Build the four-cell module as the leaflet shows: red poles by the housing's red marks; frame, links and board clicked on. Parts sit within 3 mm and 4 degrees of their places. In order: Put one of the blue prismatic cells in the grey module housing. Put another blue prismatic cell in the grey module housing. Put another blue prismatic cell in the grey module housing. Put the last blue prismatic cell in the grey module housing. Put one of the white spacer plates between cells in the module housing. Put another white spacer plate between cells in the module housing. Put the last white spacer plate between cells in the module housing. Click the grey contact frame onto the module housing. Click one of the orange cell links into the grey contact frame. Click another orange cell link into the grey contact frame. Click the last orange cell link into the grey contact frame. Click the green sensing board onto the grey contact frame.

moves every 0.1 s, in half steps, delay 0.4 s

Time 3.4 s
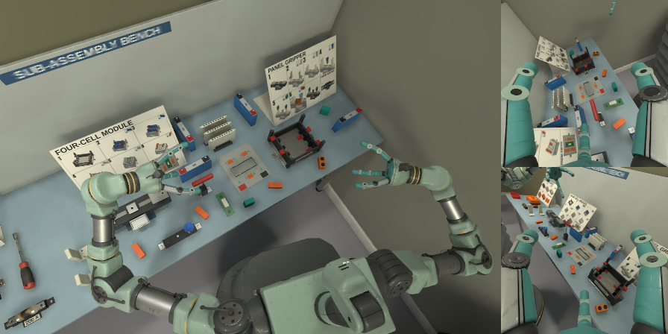C566 R616714345406524523529526592142t500418647i571541647m429541647e702722272 L471709334580541543552487415142t500582647i571459647m429459647e427726251

R500498497 L500498497
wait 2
R497500497499500501500
R497502497496500502500e499504504
R494504497493500502500e497512506
R494508497493500502500e495514509
R491510497490500502500e493514513
R489512497489500503500e492516514
R486512497486500503500e490520516
R483514498485500505500e489524517
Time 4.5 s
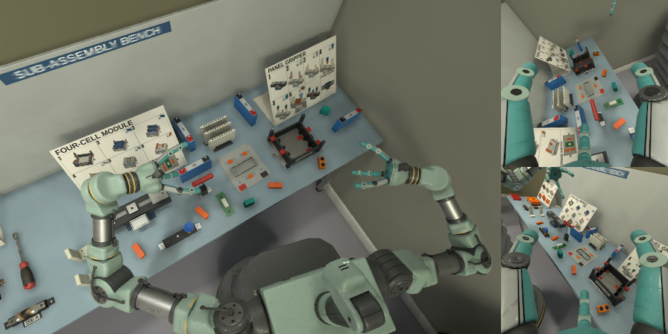C566 R616714345406524523529528591142t500418647i571541647m429541647e702723272 L471709334580541543552487415142t500582647i571459647m429459647e427726251

R479516499485498505500e488528519
R474518498482498505500e485528524
R469518498480496503500e482528530
R465518497479496505500e479532530
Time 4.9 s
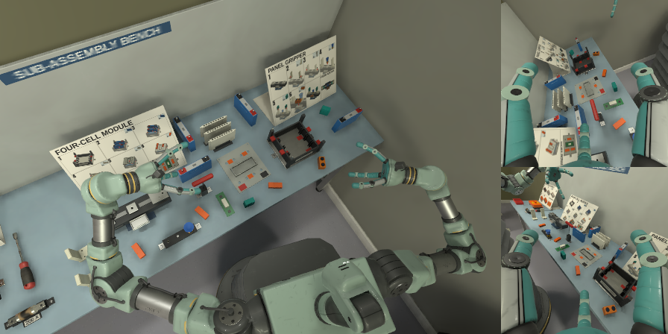C566 R613717345405524521529536589142t500418647i571541647m429541647e700727275 L471709334580541543552487415142t500582647i571459647m429459647e427726251

R460518498479494502500e477530539
R456520497477494503500e475530540
R450518497476494502500e471532544
R445516494477492500500e470528549
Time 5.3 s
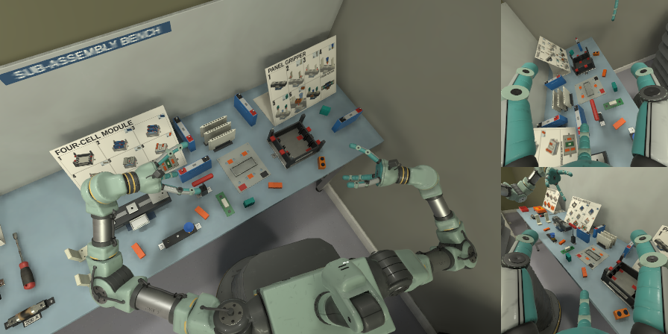C566 R609720345404523517526546585142t500418647i571541647m429541647e697732279 L471709334580541543552487415142t500582647i571459647m429459647e427726251

R440514493477490498500e466526556
R436514491476490496500e462522560
R432512490477488495500e458522565
R428508489477488492500e456514569
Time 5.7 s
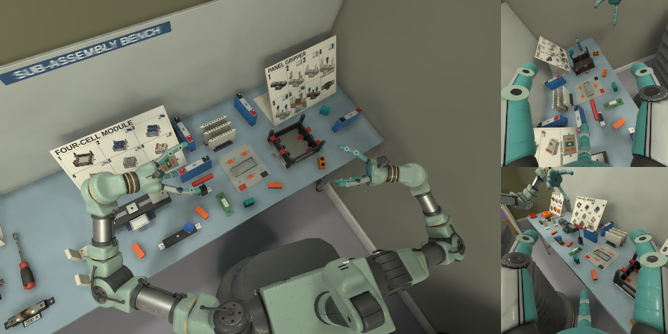C566 R602724345403523511523557579142t500418647i571541647m429541647e694737284 L471709334580541543552487415142t500582647i571459647m429459647e427726251

R425506486479488491500
R423504485479488488500
R425504483480488483500
R423504482483488481500
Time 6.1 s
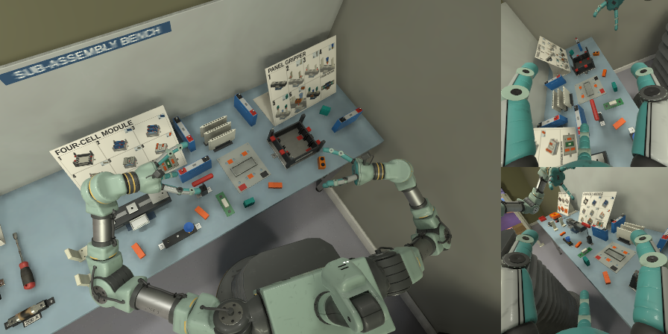C566 R591727344403526502519567572142t500418647i571541647m429541647e688741293 L471709334580541543552487415142t500582647i571459647m429459647e427726251

R425504480484488479500e445480580
R429502479487490476500e445470580
R433502480490492473500e447460579
R437502479492494470500e447454576
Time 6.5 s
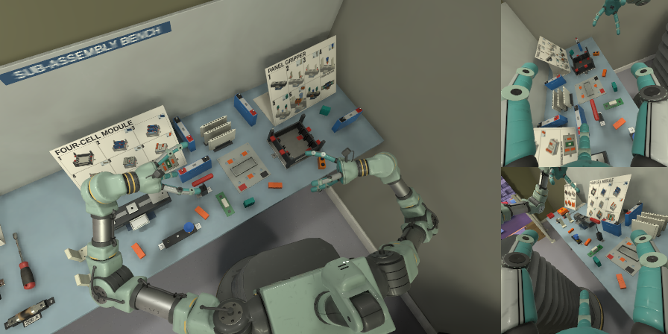C566 R578728342406532490519575564142t500418647i571541647m429541647e680741306 L471709334580541543552487415142t500582647i571459647m429459647e427725251

R442504480494496469500e446446573
R449506481498498468500e449440568
R456506485499502466500e450434563
R463506489503504465500e449428559
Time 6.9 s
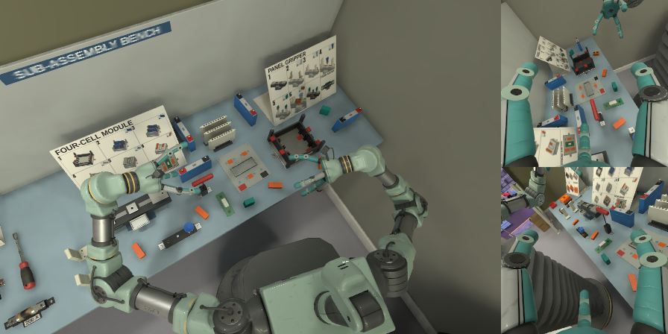C566 R565730339412543481526577558142t500418647i571541647m429541647e671737320 L471709334580541543552487415142t500582647i571459647m429459647e427726251

R470508496505506463500e454422553
R477508500509510464500e456418546
R485508505511512466500e460414539
R490506510512514467500e460414533
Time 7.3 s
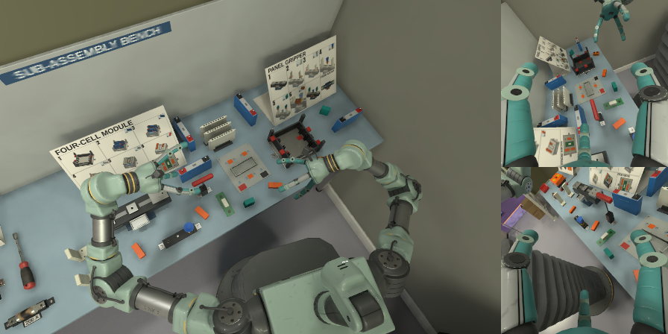C566 R555731336422559478539573557142t500418647i571541647m429541647e662727331 L471709334580541543552487415142t500582647i571459647m429459647e427726251

R497504514513516469500e464410526
R503502520516520469500e465414522
R508498524518520470500e471414516
R512498525518522473500e471418511
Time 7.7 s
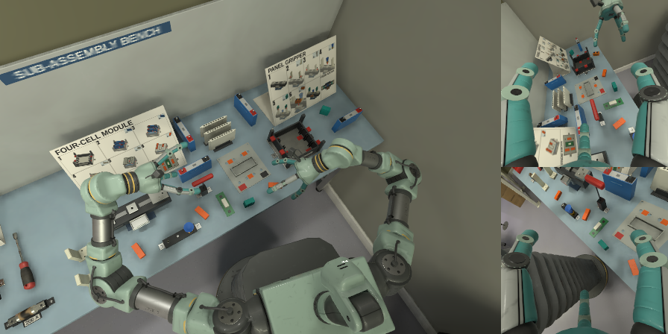C566 R551734336436575484556560557142t500418647i571541647m429541647e655713340 L471709334580541543552487415142t500582647i571459647m429459647e427725251

R516494529518522476500e476418505
R519492529518522478500e477422500
R523490531519522480500e480428498
R523486531519520483500e482436496
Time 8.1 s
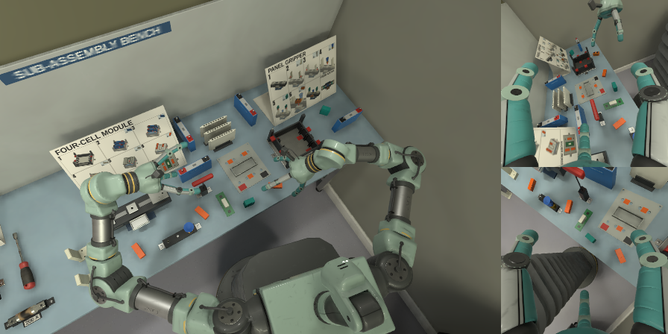C566 R551735340450587497572543554142t500418647i571541647m429541647e649698344 L471709334580541543552487415142t500582647i571459647m429459647e427726251

R523486531518520484500e486442495
R523484528517518485500e487446493
R523486525514518488500e489452492
R522484524514514491500e490456490
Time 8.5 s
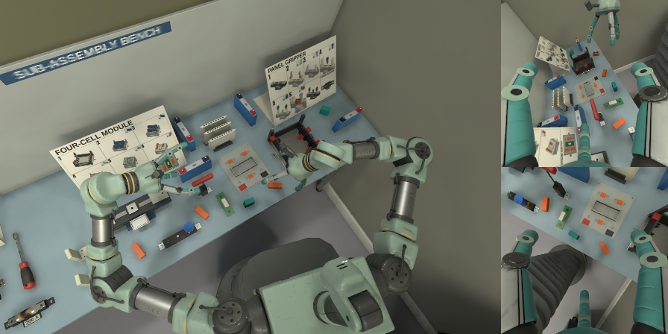C566 R554735346463592512584527548142t500418647i571541647m429541647e646685344 L471709334580541543552487415142t500582647i571459647m429459647e427726251

R519486521513512493500e491464492
R517486517511510494500e494468492
R516488512508510494500
R511492508
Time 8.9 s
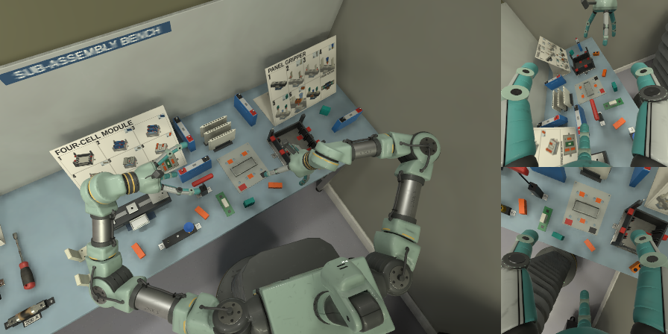C566 R558733351473593525590515540142t500418647i571541647m429541647e644675343 L471709334580541543552487415142t500582647i571459647m429459647e427726251

R507494504504504498500
hold
hold
hold
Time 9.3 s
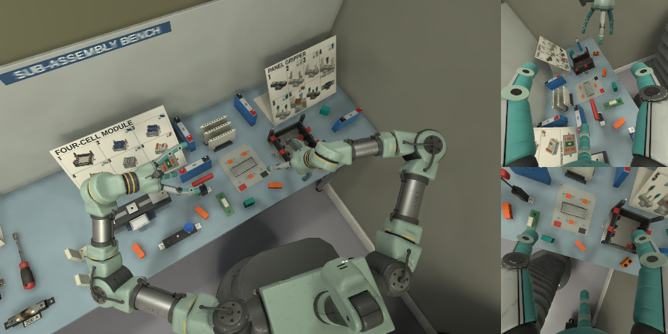C566 R561731355479592533593509535142t500418647i571541647m429541647e643669341 L471709334580541543552487415142t500582647i571459647m429459647e427726251

hold
hold
R506496497
hold
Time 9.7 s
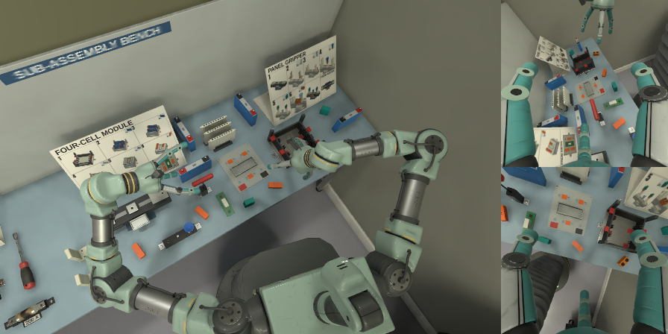C566 R561730356480592535594507533142t500418647i571541647m429541647e643668341 L471709334580541543552487415142t500582647i571459647m429459647e427726251

R506496497
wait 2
L530500506497498500500t500495500i495503500m505503500
L557506516490492502500t500488500i489506500m511506500
L587530528473482510500t500488500i490506500m510506500
L600554532457470519500t500490500i491505500m509505500
L583574526448456531500t500494500i490506500m510506500
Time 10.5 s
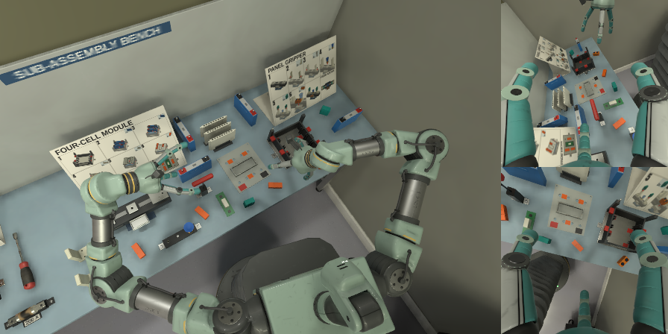C566 R562730356480592535594507533142t500418647i571541647m429541647e643668341 L471709334580541543552487415142t500582647i571459647m429459647e427726251

L551582516447448538500t500495500i490506500m510506500e510474548
L511578503451440542500t500495500i490506500m510506500
R501496496 L484572493456436543500t500494500i490505500m510506500
L461556485463432545500t500493500i490506500m510506500
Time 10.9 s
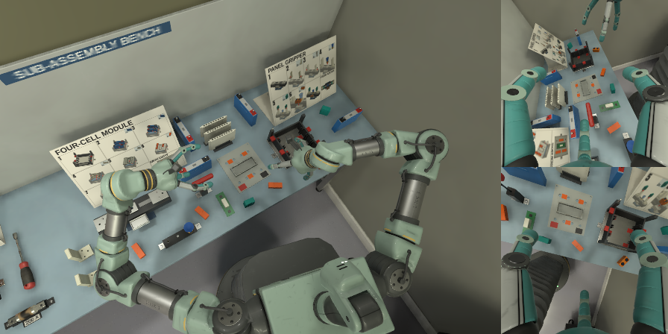C566 R562730356480592535594507533142t500418647i571541647m429541647e643668341 L482714338574551544560479423122t500569647i560465647m440465647e429726257

L449542478468428545500t500492500i490506500m510506500
L441524474477426544500t500491500i496502500m504502500
L441510472484426543500t500491500i496502500m504502500
L453498474491436533500t500491500e500438520
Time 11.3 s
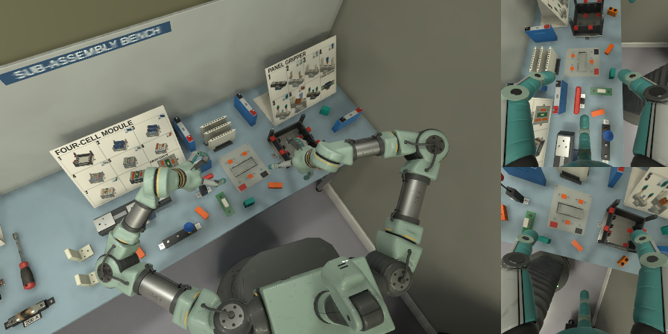C566 R562730356480592535594508533142t500418647i571541647m429541647e643668341 L486729340544578544586478454100t500563647i549472647m452472647e430721263

L470492479496450521500t500492500e502444516
L484492488499470510500t500494499i489507498m511507498e502464510
Lt500497500i499501500m501501500e502480504
hold
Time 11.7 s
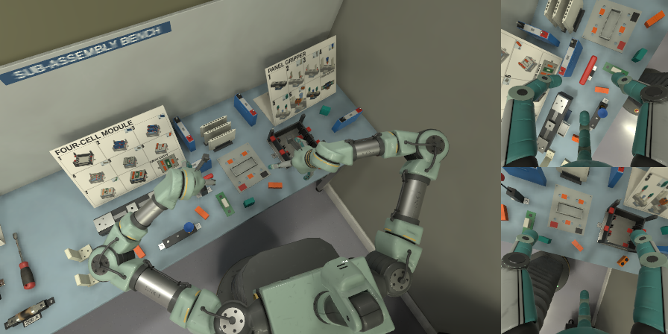C566 R562730356480592535594507533142t500418647i571541647m429541647e643668341 L476735336503591541600498497081t500552647i540476647m460477647e429710266

hold
hold
hold
hold
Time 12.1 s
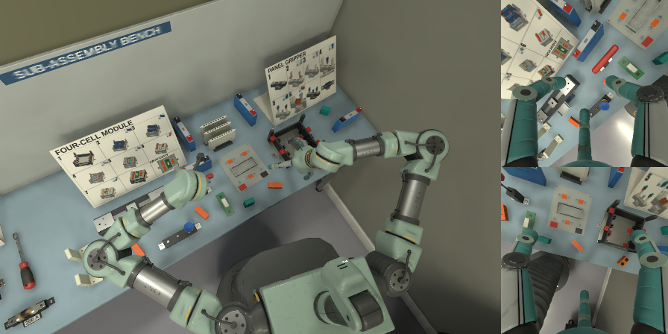C566 R562730356480592535594508533142t500418647i571541647m429541647e643668341 L471735334485592538598508520065t500544646i534481646m466481646e429703268

L504494496
hold
L504494496
hold
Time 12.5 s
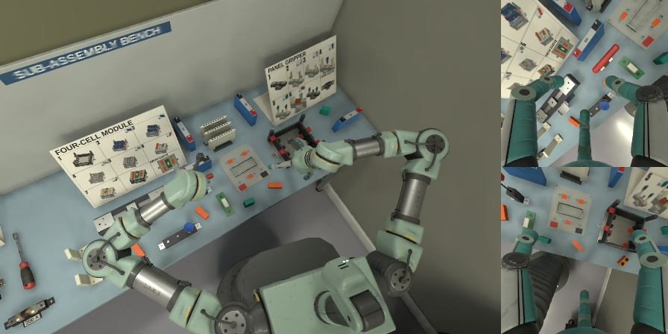C566 R562730356480592535594507533142t500418647i571541647m429541647e643667341 L471735334485592537598508520071t500544647i538478647m462479647e429702268

hold
hold
B501499498
B505496489
B511492477
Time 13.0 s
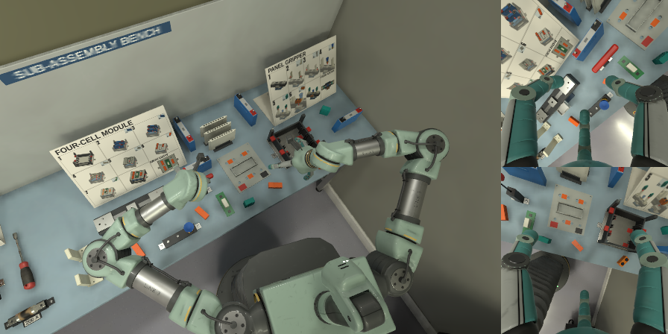C566 R562730356480592535594508533142t500418647i571541647m429541647e643667341 L471734333485592538598507520071t500544647i538478647m462478647e429702268

B518487464
B524482452
B528477441
B532474433
R506496494500500500500 B534472427
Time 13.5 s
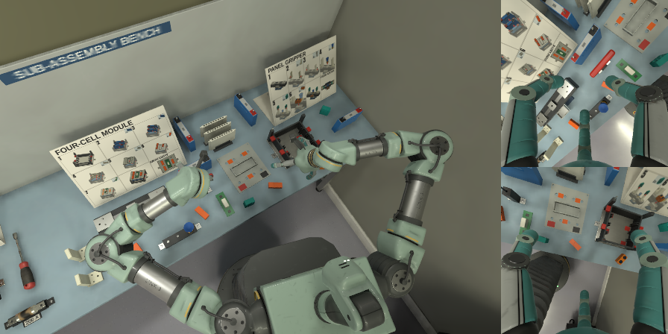C566 R566729357482591536595507530142t500418647i571541647m429541647e647667341 L474734338487591538598507517071t500544647i538478647m462478647e431702275

B536470423
R500496492 B536469422
B536470423
B535471426
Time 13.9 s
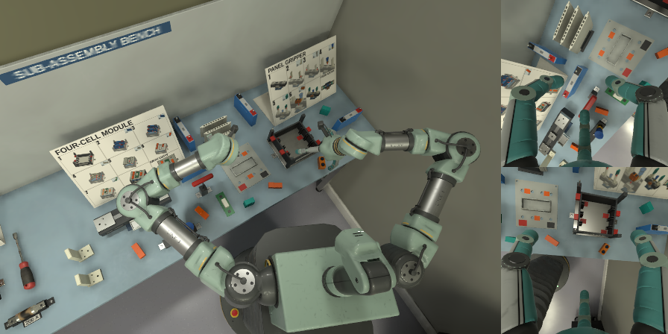C566 R598730372489592538599507511142t500418647i571541647m429541647e677667338 L504735371494592540600507497071t500544647i538478647m462478647e452702321

B532474431
R500496497 B528477440
B524481450
B519485461
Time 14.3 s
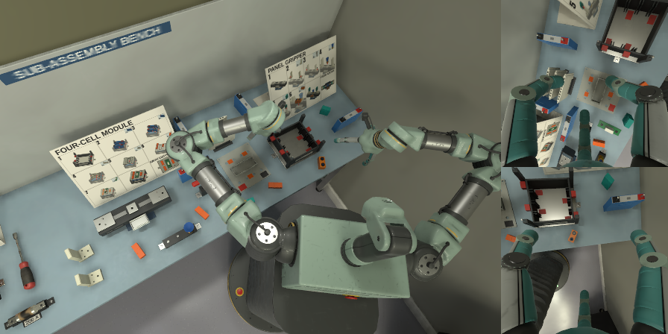C566 R632730378497592540599507491142t500418647i571541647m429541647e699667331 L540734395502592540597507478071t500544647i538478647m462478647e474702353

B513490473
B506496487
hold
hold
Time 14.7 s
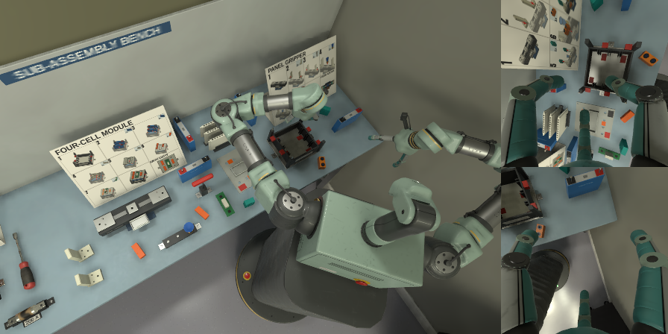C566 R664730378504592540596508474142t500418647i571541647m429541647e721667320 L577734412509592539592508460071t500544647i538478647m462478647e504702382

hold
hold
hold
hold
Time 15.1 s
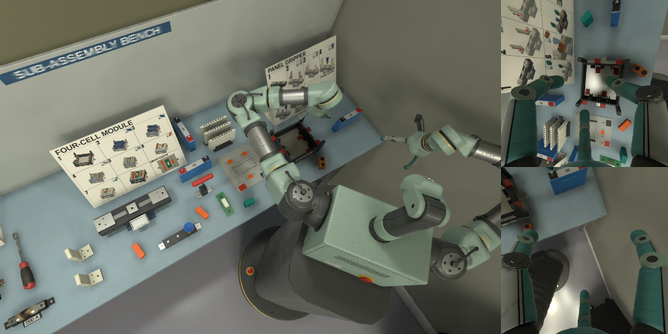C566 R673730377506592539595508469142t500418647i571541647m429541647e727667316 L587734415511592539589508456071t500544647i538478647m462478647e513702389

hold
hold
hold
hold
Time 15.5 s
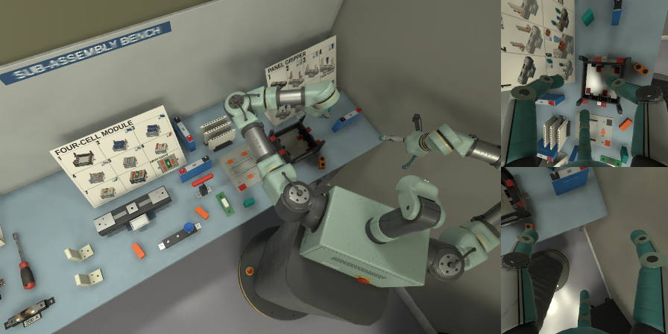C566 R671730377506592539595507469142t500418647i571541647m429541647e727667316 L586734415511592539590507456071t500544647i538478647m462478647e513702389

hold
hold
L476498508499494499500e477492489
L448498517494486497500e456488477
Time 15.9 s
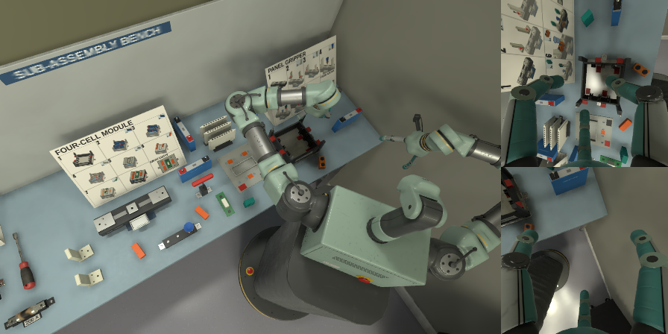C566 R672730377506592539595507469142t500418647i571541647m429541647e727667316 L586734415511592539589508456071t500544647i538478647m462478647e513702389

L404500525491472495500e427492458
L373502523491458492500e411502443
L351512520497442492500e405512431
L343518519504434493500e406512424
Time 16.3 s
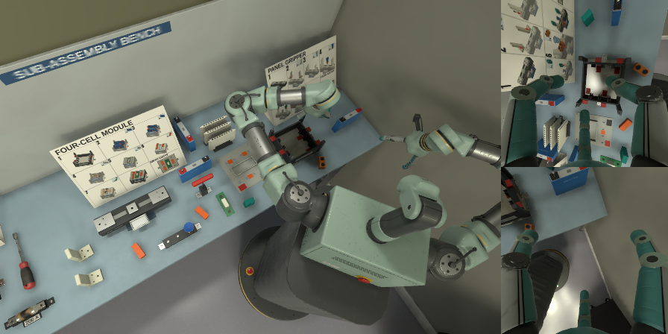C566 R672730377506592539595507469142t500418647i571541647m429541647e727667316 L585734416511592538590507456071t500544647i538478647m462478647e512702389

L346530525505428491500
L354540534503428489500
L370556555488430486500
L386568573474434481500
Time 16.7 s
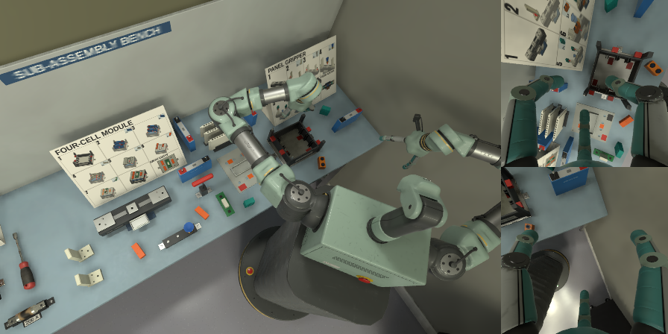C566 R671730377506592539595507469142t500418647i571541647m429541647e727667316 L566735420507593536597502477071t500544647i538478647m462478647e497701379

L414574584464444482500
L438572588460454484500
L458570584462464488500
L471572580466470492500
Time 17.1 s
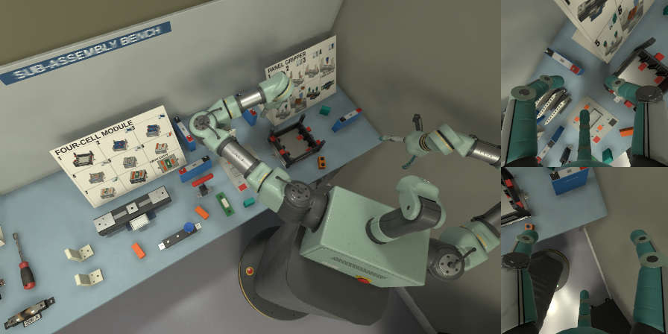C566 R671730377506592539595507469142t500418647i571541647m429541647e727667316 L540742426497593537598495519071t500544647i538478647m462478647e484703367

L480574573472474495500
L490564554482482499500
L498550531492490500500
L500530511
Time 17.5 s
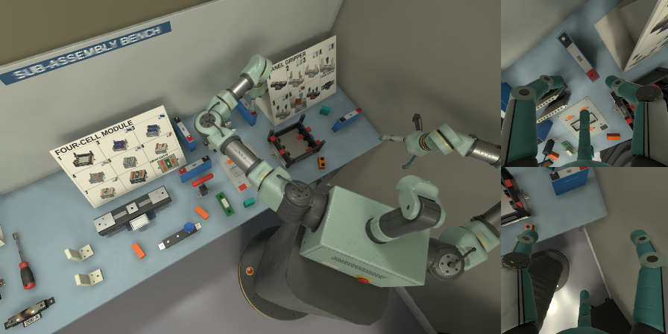C566 R671730378506592539595507469142t500418647i571541647m429541647e727667316 L527756441499599514587494549071t500544647i538478647m462478647e491707373

hold
hold
hold
hold
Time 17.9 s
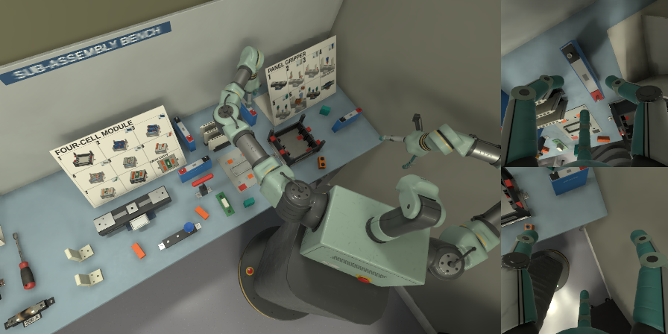C566 R671730377506592539595507469142t500418647i571541647m429541647e727667316 L524768451500600500580500560071t500544647i538478647m462478647e504711383

hold
hold
L503496497
L504494496
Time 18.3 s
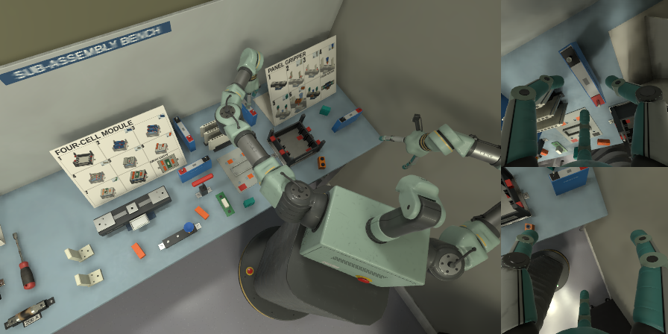C566 R671730377506592539595507469142t500418647i571541647m429541647e727667316 L524770452500600500580500561071t500544647i538478647m462478647e505712383

hold
hold
hold
L500516497
L500534497499500501500
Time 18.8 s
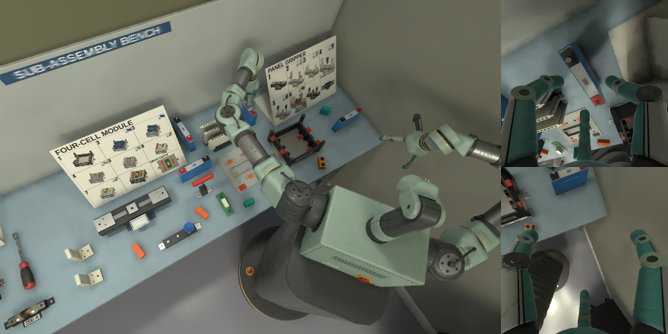C566 R671730377506592539595507469142t500418647i571541647m429541647e727667316 L524770452500600500580500560071t500544647i538478647m462478647e505712383

L501552496
L501554496
L501548496
L501536496
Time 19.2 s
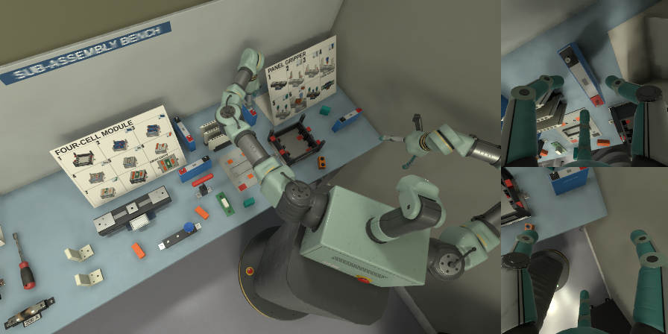C566 R671730377506592539595507469142t500418647i571541647m429541647e727667316 L524771452500600500580500561071t500544647i538478647m462478647e505712383

L501520496
L501508496
hold
hold
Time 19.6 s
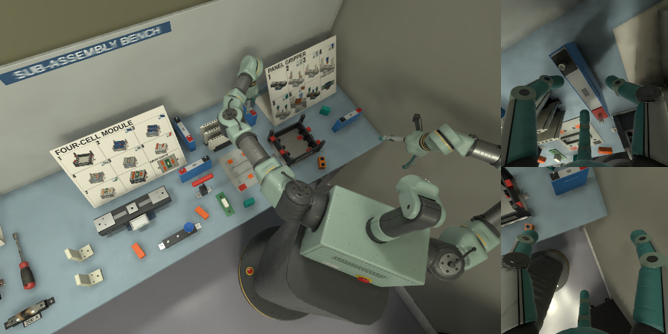C566 R671730377506592539595507469142t500418647i571541647m429541647e727667316 L524780452499600499580501560071t500544647i538478647m462478647e507716383

Lt500489500i492505500m508505500
Lt500486502i487507500m513507500
Lt500486502i487507500m513507500
Lt500485501i490506500m511506500
Lt500482498i488508498m513508498
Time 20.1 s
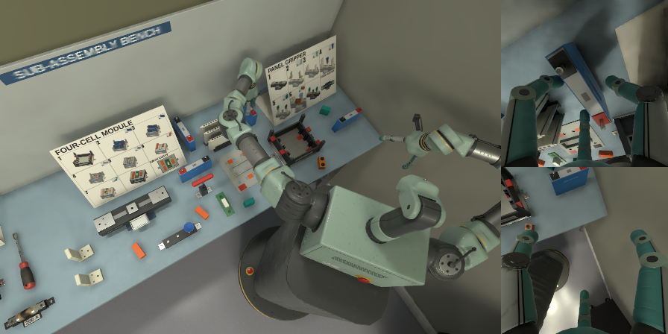C566 R671730377506592539595507469142t500418647i571541647m429541647e727667316 L524783452499600499580501560071t500544647i538478647m462479647e507718383

Li487509497m513509497
Lt500482495i487510496m513510496
Lt500478493i490511496m509511496
Lt500476491i495512495m504512495
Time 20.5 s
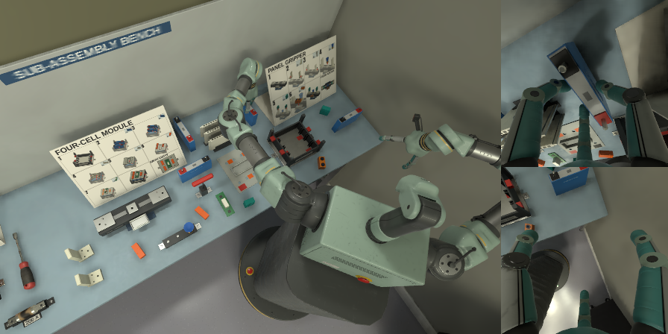C566 R671730377506592539595507469142t500418647i571541647m429541647e727667316 L524783452499600499580501560040t500526649i525485647m475485647e507718383

Lt500473488i499513495m498513496
Lt500470484i504514496m493513496
Lt500470483i506513496m492512496
hold
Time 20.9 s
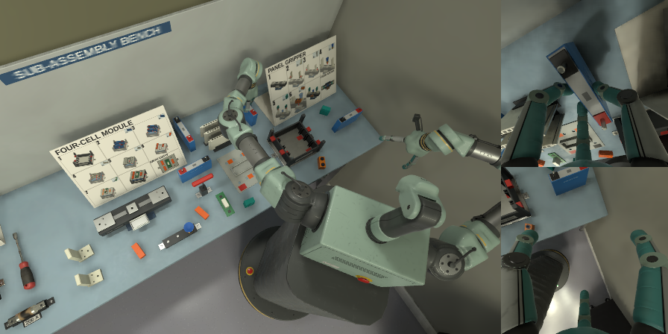C566 R671730377506592539595507469142t500418647i571541647m429541647e727667316 L524782452500600500580501560031t500522650i519485647m482485647e507718383

hold
hold
L501478496500498500500
L501458496
L503420497500494500500
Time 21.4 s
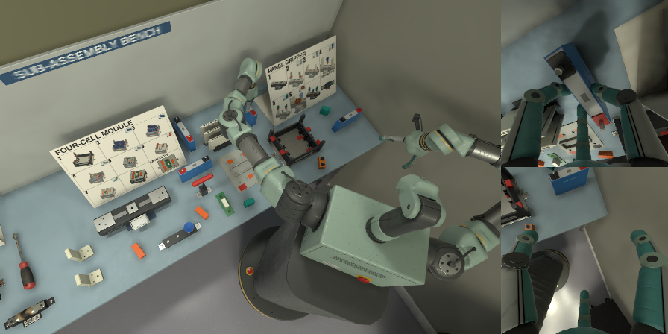C566 R671730377506592539595507469142t500418647i571541647m429541647e727667316 L524783452500600500580500560034t500519648i521482645m478482645e507718383

L504386496501488501500
L515358487501480501500
L531352477500474503500
L554360463499462501500
